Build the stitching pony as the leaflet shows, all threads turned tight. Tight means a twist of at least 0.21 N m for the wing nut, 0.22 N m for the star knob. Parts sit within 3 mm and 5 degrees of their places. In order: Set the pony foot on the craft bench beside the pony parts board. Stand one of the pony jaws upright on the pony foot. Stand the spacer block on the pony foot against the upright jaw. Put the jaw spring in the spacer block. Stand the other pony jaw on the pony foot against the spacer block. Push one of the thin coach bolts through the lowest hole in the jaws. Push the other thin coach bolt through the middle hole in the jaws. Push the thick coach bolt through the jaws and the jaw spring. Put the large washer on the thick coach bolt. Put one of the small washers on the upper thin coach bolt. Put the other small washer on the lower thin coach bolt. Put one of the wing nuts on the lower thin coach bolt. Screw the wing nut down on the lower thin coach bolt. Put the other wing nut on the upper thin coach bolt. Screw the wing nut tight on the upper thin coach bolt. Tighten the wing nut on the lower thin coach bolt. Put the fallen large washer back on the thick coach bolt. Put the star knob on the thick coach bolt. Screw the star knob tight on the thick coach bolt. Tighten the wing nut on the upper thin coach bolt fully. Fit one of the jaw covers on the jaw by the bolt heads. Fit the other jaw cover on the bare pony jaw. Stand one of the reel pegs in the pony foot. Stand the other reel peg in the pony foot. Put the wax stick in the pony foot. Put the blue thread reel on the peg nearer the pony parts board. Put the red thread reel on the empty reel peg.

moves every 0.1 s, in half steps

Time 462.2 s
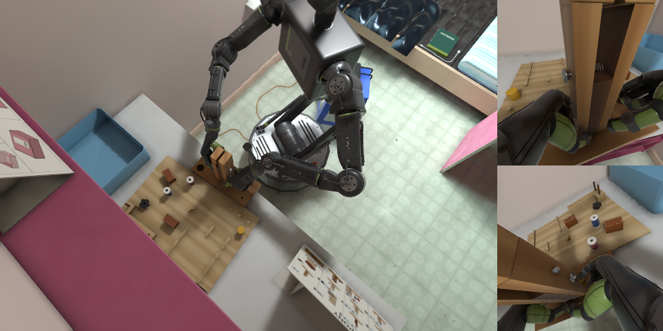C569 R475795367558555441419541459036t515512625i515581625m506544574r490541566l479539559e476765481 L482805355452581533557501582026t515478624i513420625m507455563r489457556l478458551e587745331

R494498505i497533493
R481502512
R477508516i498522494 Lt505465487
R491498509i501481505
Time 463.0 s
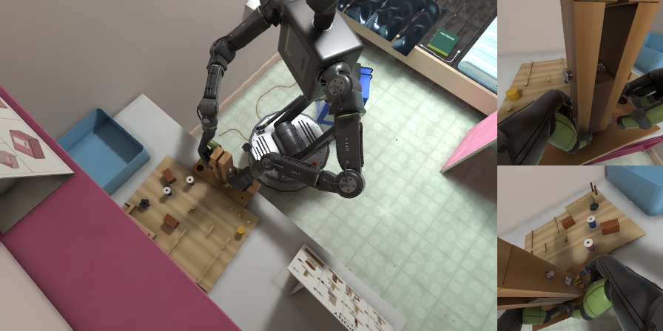C569 R472795369559556441419543460038t515511625i515584626m506544574r490541566l479539559e475764483 L482806355452581533557500582027t516480624i515422625m507455563r489457556l478458551e587745331

hold
Rt500508500i500495500 Lt502478495i502524495
Rt500503500i500495500 Lt500498500i500502500
Rt500503500i500495500 Lt500502500i500498500
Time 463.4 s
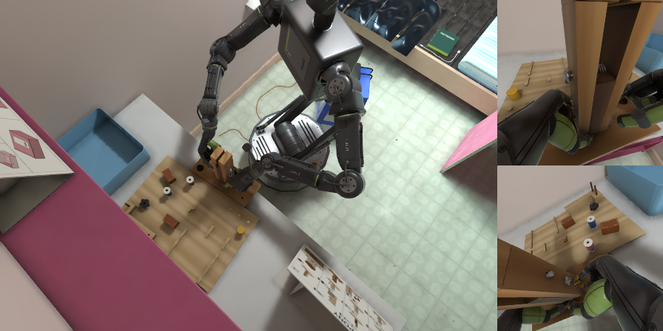C569 R472795369559556441419543460030t515516625i515578625m506544574r490541566l479539559e475764483 L482805355452581533556500583029t516481625i516421625m507455563r489457556l478458551e587745331

Rt500503500i500496500 Lt500503500i500496500
Rr500500499 Lt500512499i500491500m500501502r500501502l500501501
Rr500499500 Lt500514499i500488500m500501505r500501504l500501503
Rt500503500i500496500 Lt499510500i500494500m500500506l501502506
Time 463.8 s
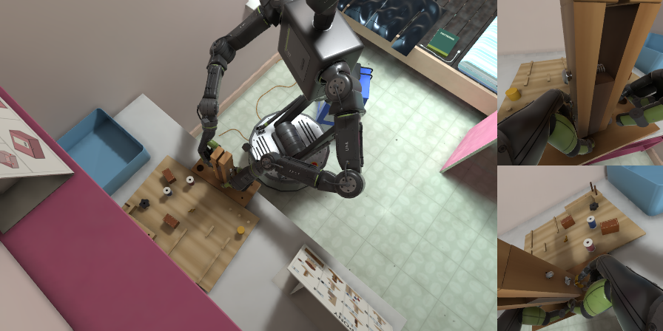C569 R472795369559556441419543460026t515518625i515575625m506544574r490540566l479539559e475764483 L481805355452581533557500582045t516493624i515410626m507456566r490458558l478460553e587745331

Rt500501500i500499500 Lt499503500i500501500m500500506r500501506
R491492509 L506494499t499499501i500504500m499500506r500500504l500500502
R470482524r500501500e484486519 L517490493t499498500m499501505r500499503l500500502
R450482544497500506500e477484538 L529480488500500498500r500500502
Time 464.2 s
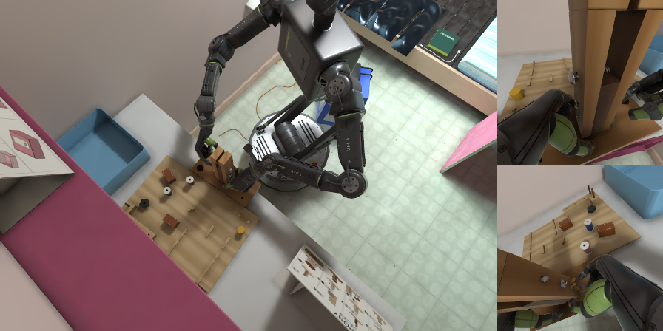C569 R468793372558556441419542460025t515519625i515574625m506544574r490540566l479539559e473763485 L484804354452581533557500582044t515493624i516413625m506456573r490458563l478460557e588744331

R438498563497500514500 L540468483499498494500t500499500
R437510579496502520500 L541444485497492492500l501500502
R446510588496502524500 L537418495497488486500r500501501
R458504597498500528500 L530400505497486484500
